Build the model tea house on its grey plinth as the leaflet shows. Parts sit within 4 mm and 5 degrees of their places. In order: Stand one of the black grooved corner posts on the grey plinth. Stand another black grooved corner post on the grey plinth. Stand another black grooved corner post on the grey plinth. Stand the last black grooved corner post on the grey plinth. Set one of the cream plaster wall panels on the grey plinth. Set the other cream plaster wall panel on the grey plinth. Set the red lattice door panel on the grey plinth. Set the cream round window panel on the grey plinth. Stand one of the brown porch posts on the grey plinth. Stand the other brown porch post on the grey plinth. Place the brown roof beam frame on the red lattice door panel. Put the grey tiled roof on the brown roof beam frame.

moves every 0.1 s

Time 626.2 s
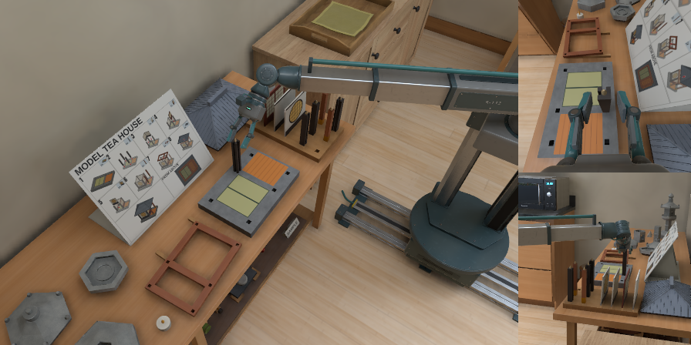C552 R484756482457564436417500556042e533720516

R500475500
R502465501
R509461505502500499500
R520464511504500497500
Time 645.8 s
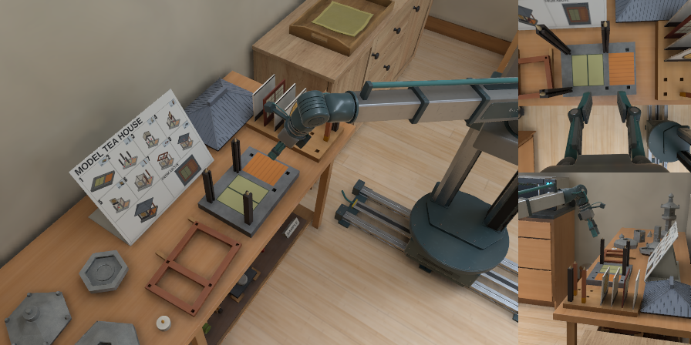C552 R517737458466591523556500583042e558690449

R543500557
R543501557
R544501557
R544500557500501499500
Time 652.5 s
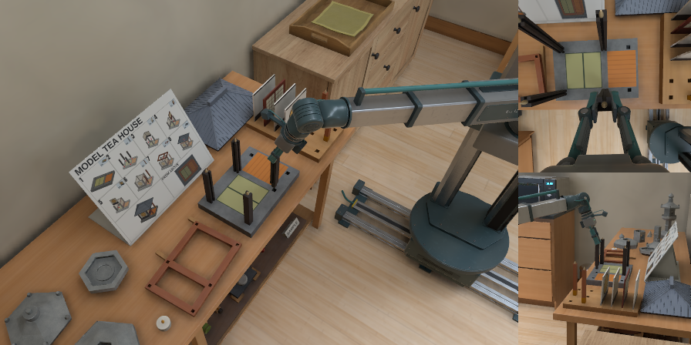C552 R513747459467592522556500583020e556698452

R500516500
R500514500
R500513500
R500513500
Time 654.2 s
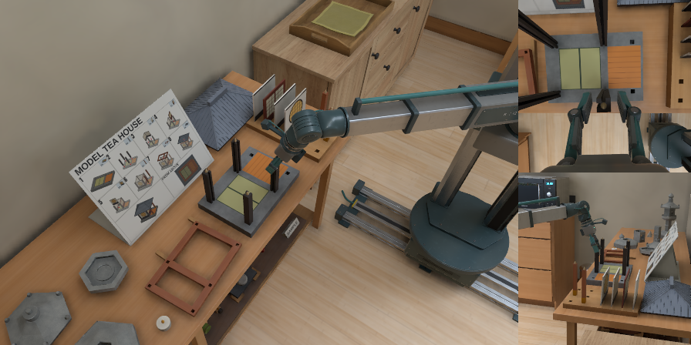C552 R513757459467592522555500583043e557707453

hold
hold
hold
R500495500
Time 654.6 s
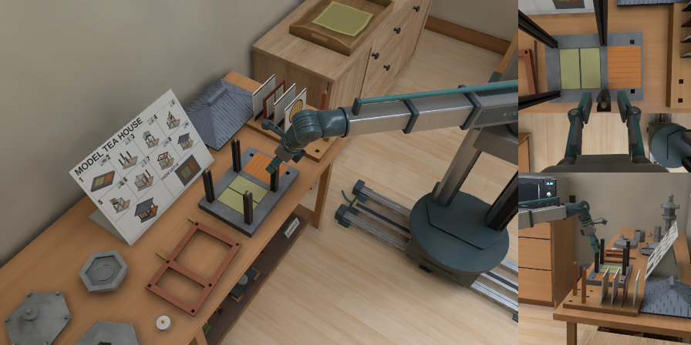C552 R513757459467592522555500583043e557707453

R500487500
R500473500
R500460502500499500487
R501451509500494500500
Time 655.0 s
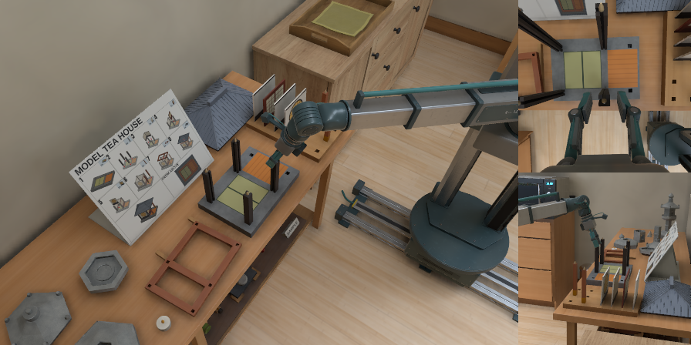C552 R513748459467592521555500584038e557701453

R502449518500488500500
R503458528500482501500
R504469536500478501500
R505481542500476501500
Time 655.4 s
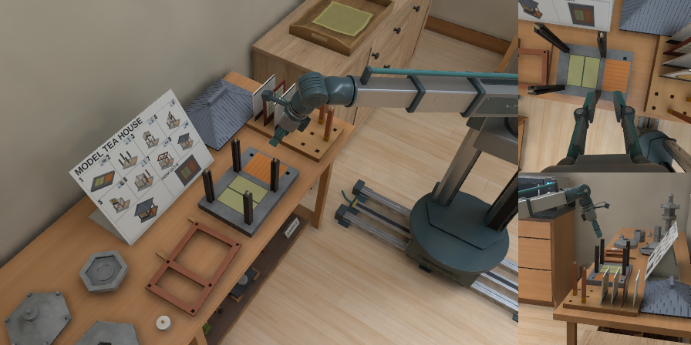C552 R515734468463592514537501593030e559688462

R506489545500476501500
R506495547500476501500
R506500547500476501500
R506504547500476501500
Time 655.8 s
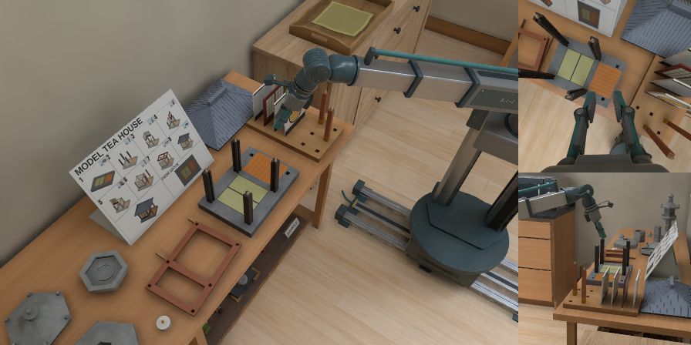C552 R517733483459591503510501599030e564686481

R506506547500476501500
R507508546500476501500
R506508546500476501500
R506509546500476501500
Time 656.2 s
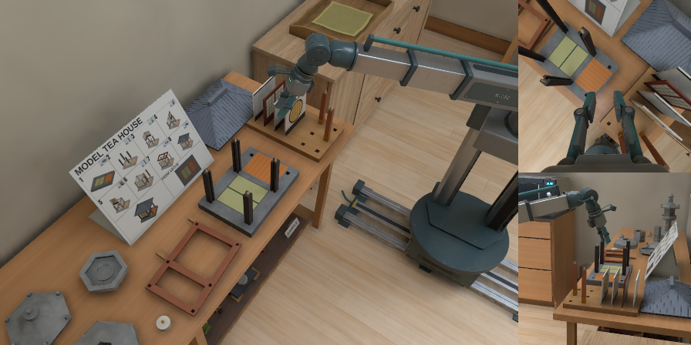C552 R519735499459591492483501599030e567688500

R506508547500476501500
R507508547500476501500
R507508547500476501500
R507509547500476501500
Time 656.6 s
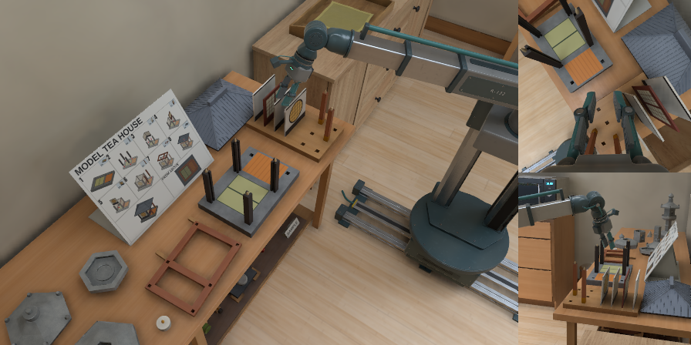C552 R521738514462590481457501590030e568691519

R506510546500476501500
R506512546500475501500
R507514545501475501500
R507518545501476501500
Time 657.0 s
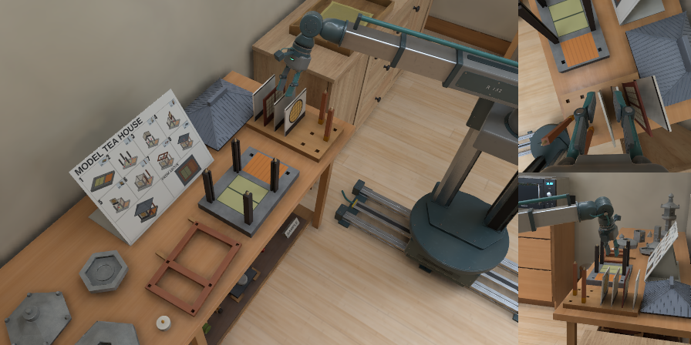C552 R524742529468590471433500575030e566694537

R507522543500477500500
R505531537500481500500
R504538530500486500500
R502541518
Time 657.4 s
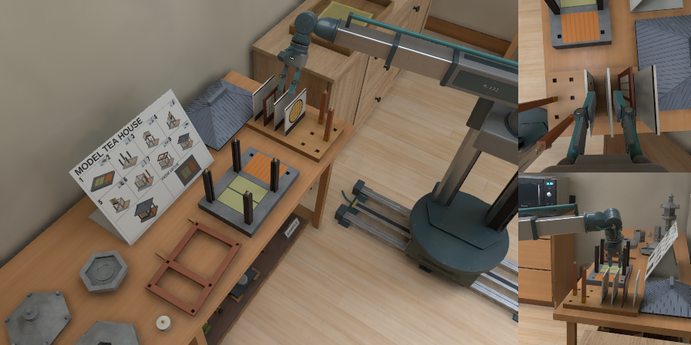C552 R526752541474590464419500559030e564702552

R502538509
R500531502
R500523500
R500514500
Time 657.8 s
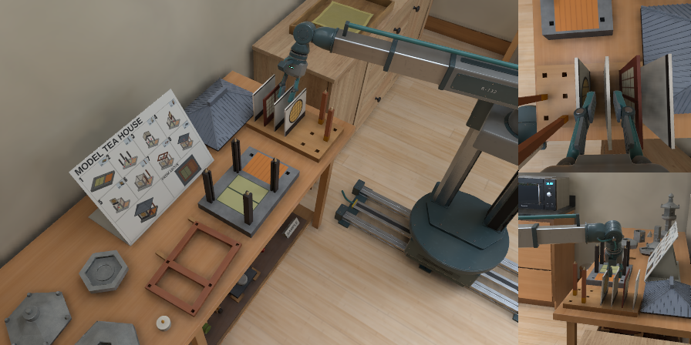C552 R526762542475590464419500558030e564712554

hold
hold
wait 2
R500500500500500500471
hold
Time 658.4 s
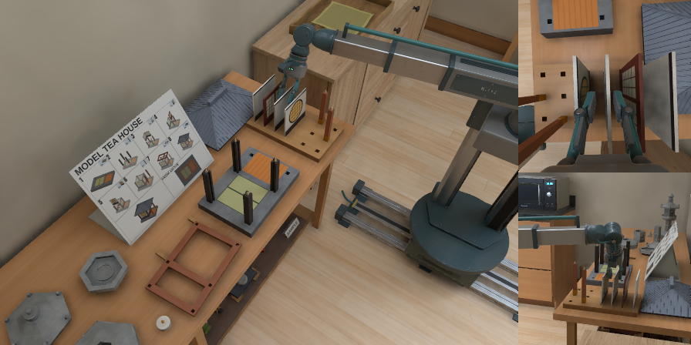C552 R526763542474590464419500558030e564713554

hold
hold
hold
hold
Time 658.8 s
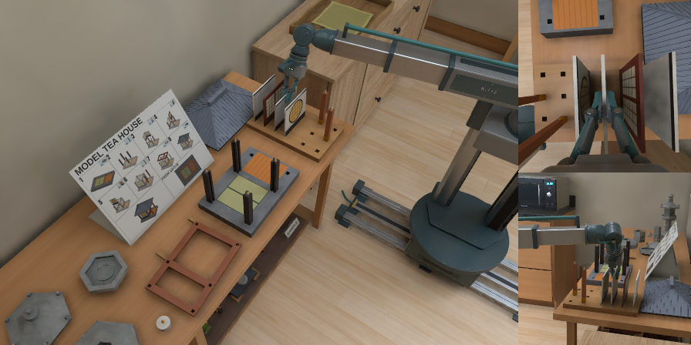C552 R526763542474590464419500558004e564713554

hold
hold
R500497500
R500491500
R500482500
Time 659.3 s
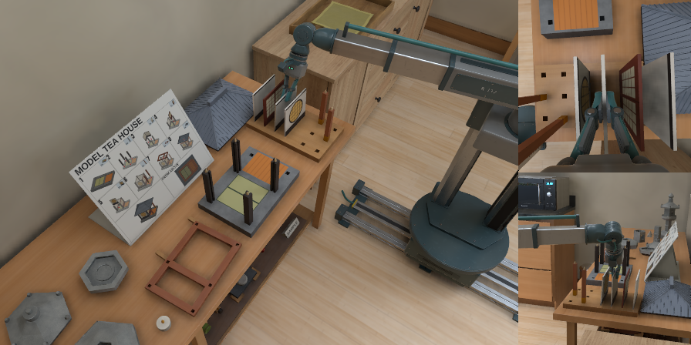C552 R526762542475590464419500558004e564713554

R500473500
R497464498
R493454493
R484450484
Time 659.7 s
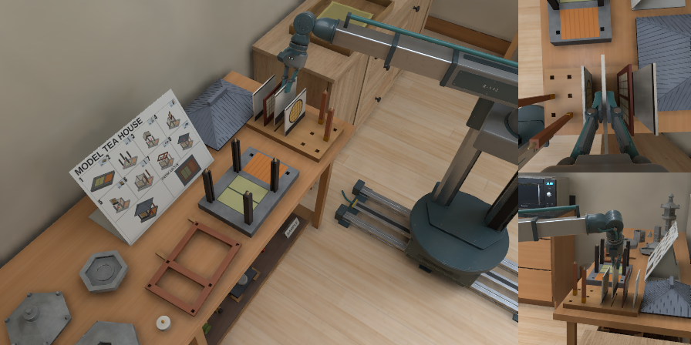C552 R525750541474590465419500558004e563703553

R473451474
R463457465500499500500
R456463460
R454468456
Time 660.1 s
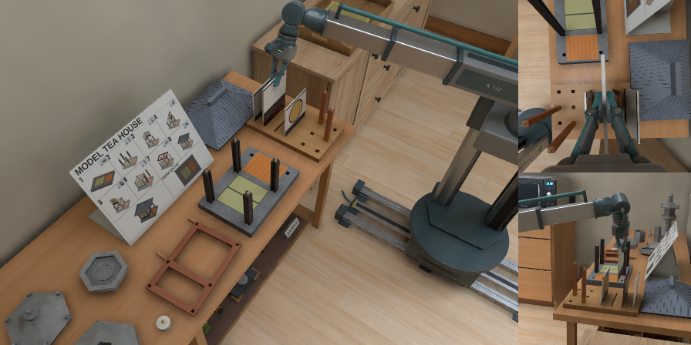C552 R513735530475590465418500557004e553690545

R452472455
R452474454
R451475454
R452475453499499500500
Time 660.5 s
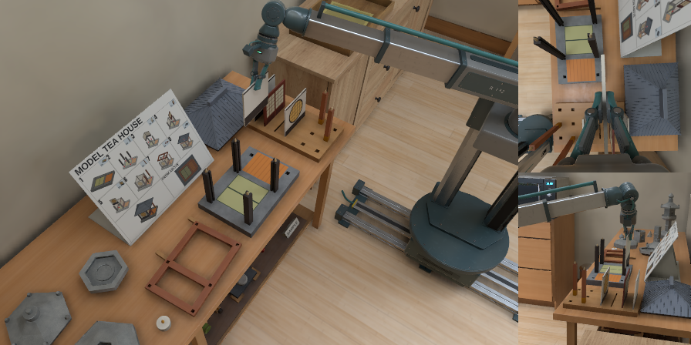C552 R497727516475590465418500557004e537682533

R453475452
R455475450
R457475449
R461475447
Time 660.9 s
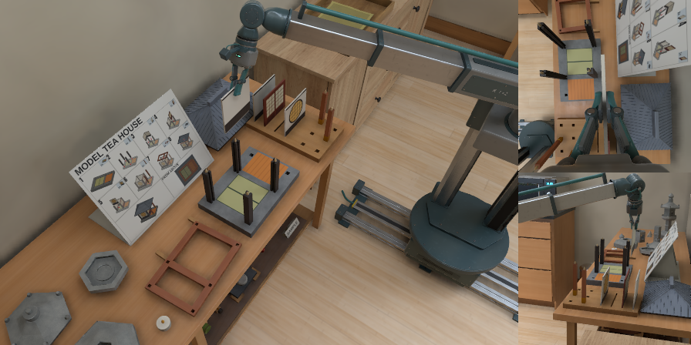C552 R482719499476590464418501557004e521674519

R465474443500499501500
R473475440
R482476436
R491481437
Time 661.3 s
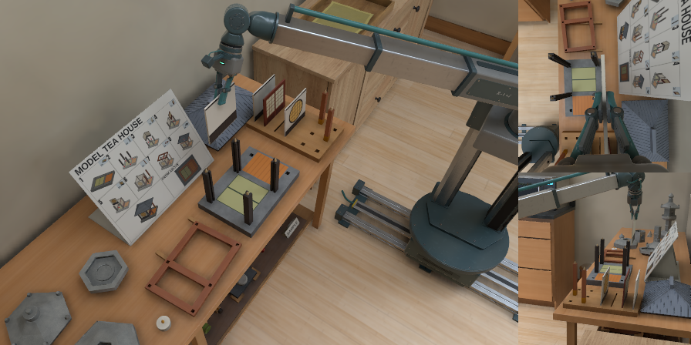C552 R473710480475590464417500556004e511666502

R496487441
R499496454
R500504469
R501508484
